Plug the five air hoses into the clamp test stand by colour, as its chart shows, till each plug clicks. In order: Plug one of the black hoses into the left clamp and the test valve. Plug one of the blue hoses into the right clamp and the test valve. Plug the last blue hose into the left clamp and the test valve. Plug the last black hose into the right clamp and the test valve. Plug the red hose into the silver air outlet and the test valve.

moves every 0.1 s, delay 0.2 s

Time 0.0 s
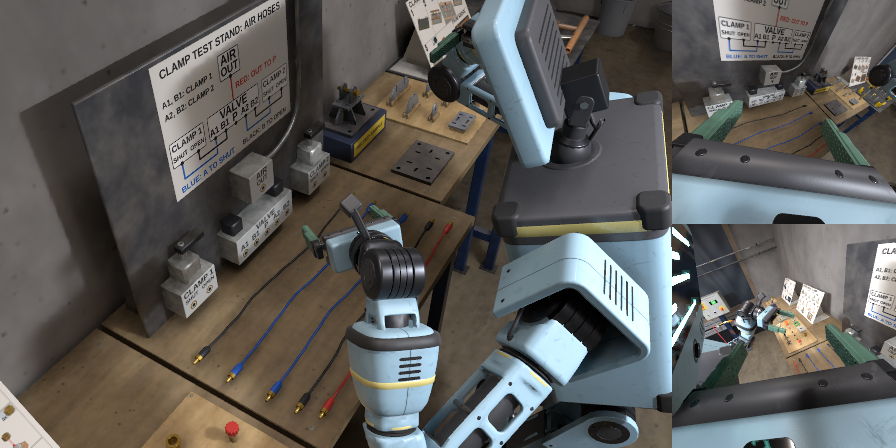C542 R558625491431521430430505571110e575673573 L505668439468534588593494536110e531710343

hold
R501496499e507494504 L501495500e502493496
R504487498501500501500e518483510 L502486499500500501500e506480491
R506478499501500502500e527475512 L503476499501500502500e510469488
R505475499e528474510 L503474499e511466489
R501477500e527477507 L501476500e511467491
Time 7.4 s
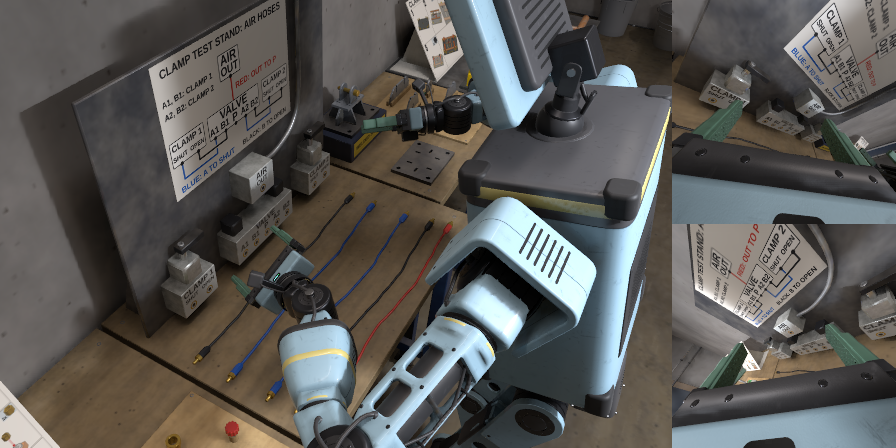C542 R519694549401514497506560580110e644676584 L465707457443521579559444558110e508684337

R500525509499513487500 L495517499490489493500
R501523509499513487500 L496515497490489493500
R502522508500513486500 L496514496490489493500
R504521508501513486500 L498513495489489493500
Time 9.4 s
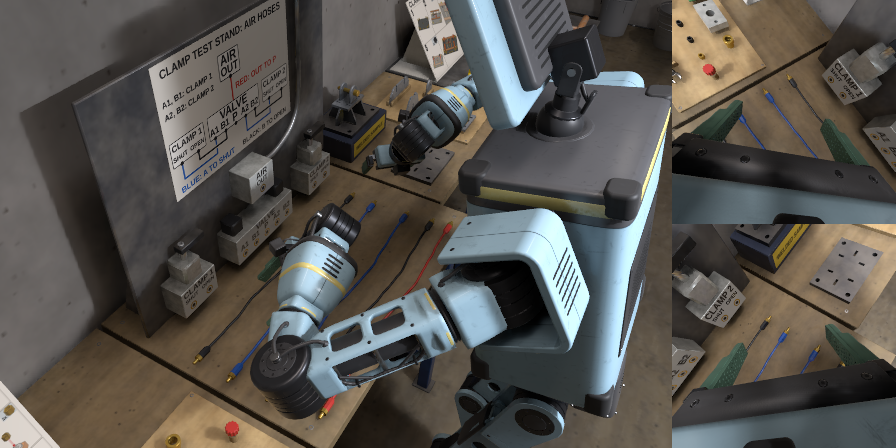C542 R537728559484577562597500525110e600680580 L470728446437576485476499597110e488693378

L500499500
hold
R500500500500500500497 L500500500500500500497
R499500501500501500507 L498501500500499500500
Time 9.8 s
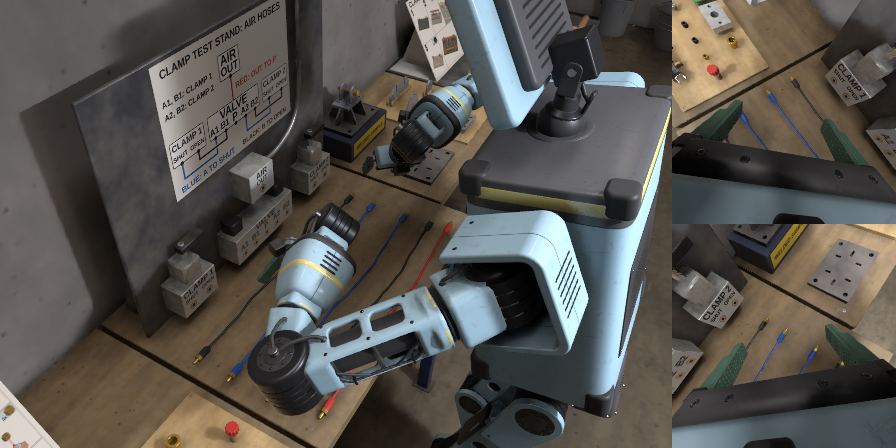C542 R537728559484577562597500524110e600679580 L470728445438577484475500597110e487691379

R497502502500502500490e496497499 L496502501500497500492e498496502
R493504504500505500492e490493498 L491504501500494500500e496493505
R490506507500510500483e484492496 L485506501500491500487e495491509
R486509510500513500500e479493493 L480509502500488500500e494490513
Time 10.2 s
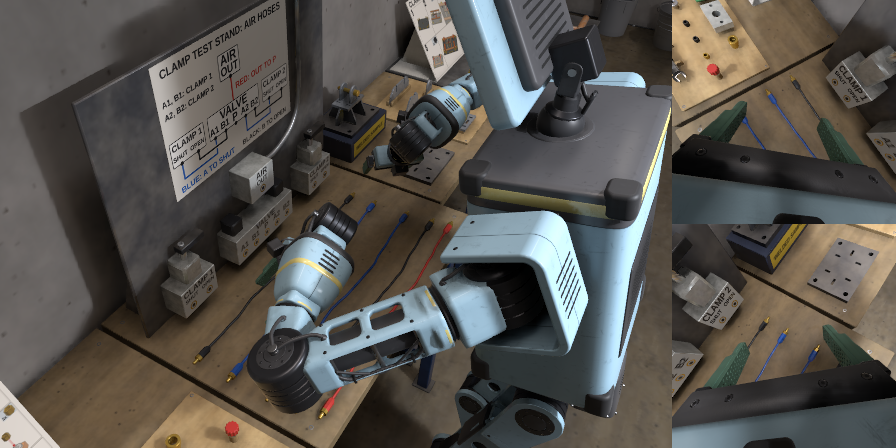C542 R536729559486577563598500522098e599679579 L469729446438577482472500596099e487690379

R482510512501516500475e475493490 L476509503500485501487e493487517
R481511512501518500500e473493487 L474511503500483501500e494486520
R481513512501518500488e473495485 L473513503500482500488e495490522
R480515512501518500500e475502484 L473515503500482500500e498498523
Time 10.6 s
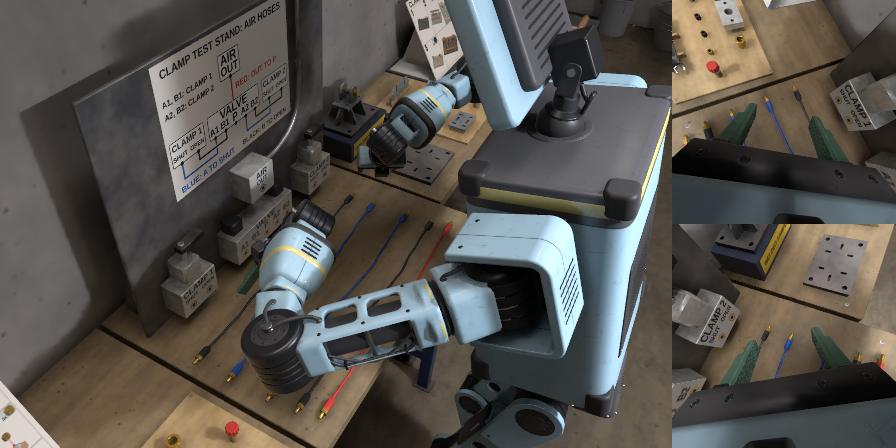C542 R530733564500576565600500501073e590676576 L459733446442576470454500589073e484686384

R481518512500518500487 L473519503499483501487
R480520512500518500500 L473520503499483501500
R480522512501518500491 L474522503500483500491
R481521510501517500500 L476522503500484500500
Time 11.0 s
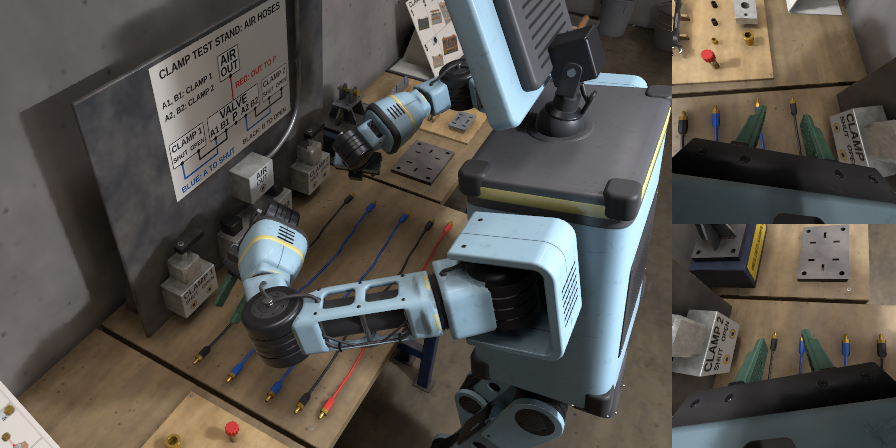C542 R521740569518575563596500473049e579677569 L447740447452575455432500573048e483684395

R484518509501514500496 L478519503500486501496
R488514507501510500500 L484514503500490501500
R492509505500507500500 L490509502500494501500
R496505502500504500500 L495505501500497500500
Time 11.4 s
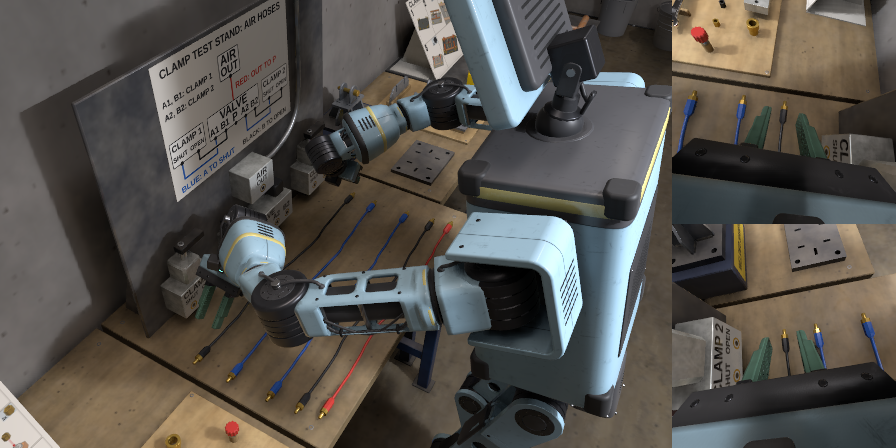C542 R514748573533575558587500451036e569683558 L437748448463575445417500555036e485688407

L498502500500499500500
hold
hold
R500501500500500500503 L500501500500500500503
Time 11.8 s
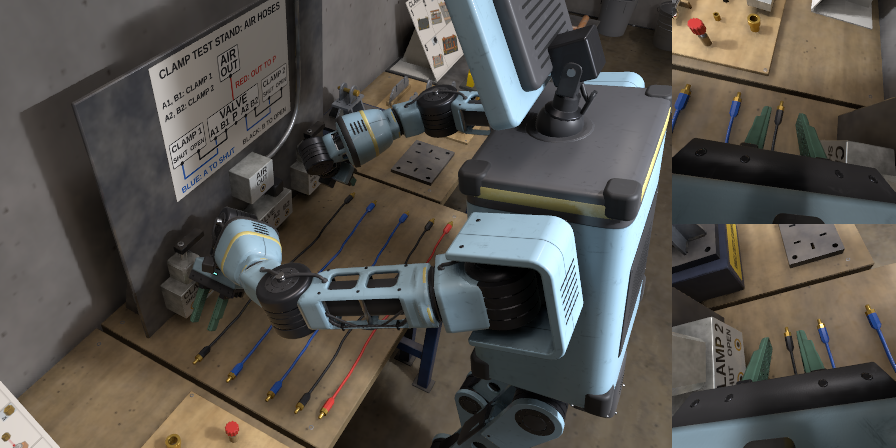C542 R512750574536574556585499447036e565685553 L435750449466575443414500552036e487689412

R500505501 L499505499
R501510501500500500494 L499510498500500500493
R502518502 L498518495
R503525502 L497525494500501500492
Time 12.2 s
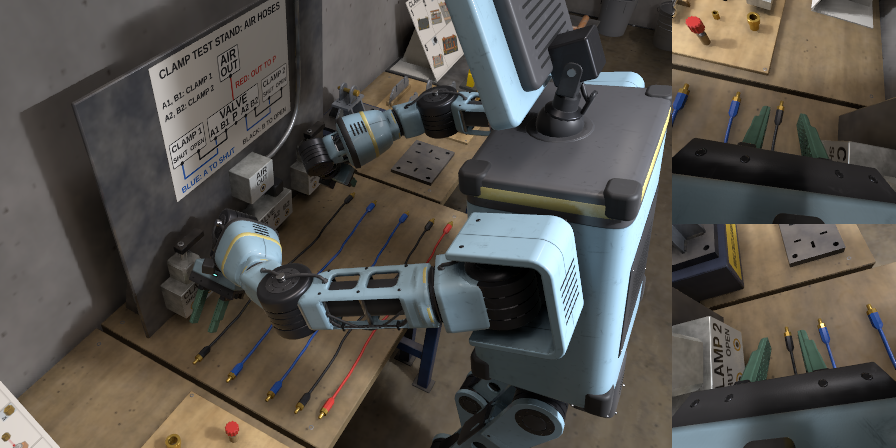C542 R512751574536574556585500447038e565685553 L435751448466575443414500552039e487690413

R503526502 L497527495
R502524502500500501497 L497524496
R501520502500500501507 L498520497
R502518502 L499517498
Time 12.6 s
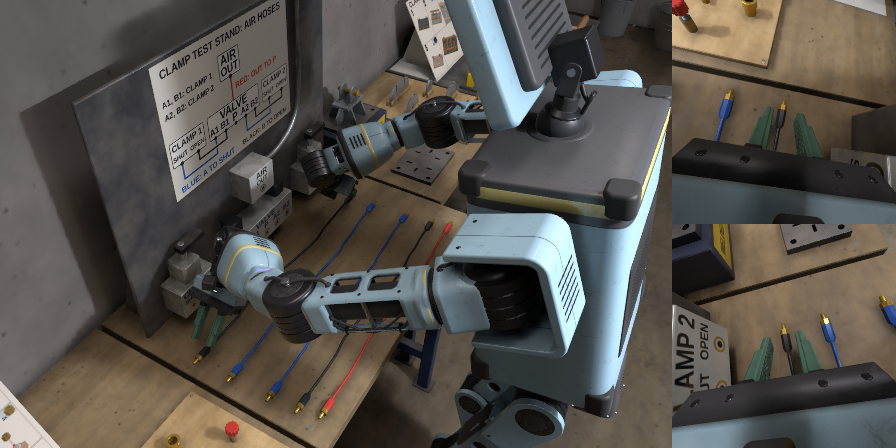C542 R514761575536574556584500447029e565691550 L434761446465574443415500552030e489694414

R501512501 L500512499
R500508500 L500508499
hold
L500501500
